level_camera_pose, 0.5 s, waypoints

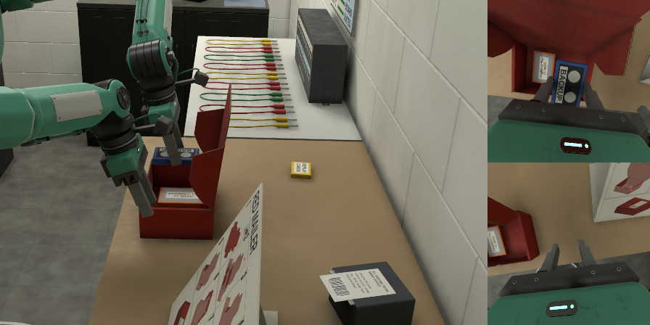R -154 610 1068, 34 94 0, 1 -1 -100, 40. L -119 601 1274, 25 97 1, 0 1 -100, 59. Base. Camera 773, 2 44 90, 100 -4 0
R461653517534594500501499400040 L470650569525597501500501400059 B500500500

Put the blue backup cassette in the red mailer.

L472674569525597501502501400057
